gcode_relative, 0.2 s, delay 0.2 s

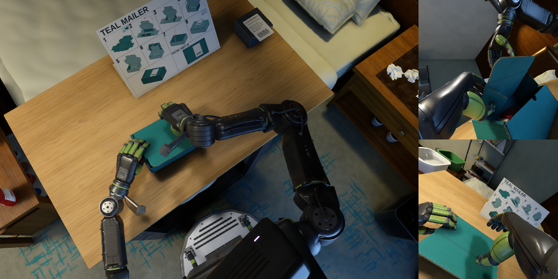R 506 -20 204, 10 11 -99, 99 11 12, 75, tips 15 2 125, 21 92 126, 4 91 125, -12 92 122, -28 94 108. L 513 86 107, 47 -77 -44, -37 28 -89, 20, tips 16 -34 122, 21 -68 125, 4 -68 124, -13 -70 122, -27 -72 109. Base. Camera 155 45 1125, 26 -15 -95, -49 -87 1

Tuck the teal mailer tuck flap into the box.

T1 G91 G1 X-9.4 Y2.6 Z-15.5 A-1.3 B0.8 C-0.4 S75.4
T2 G91 G1 X0.0 Y0.0 Z0.0 A0.0 B0.0 C0.0 S4.9
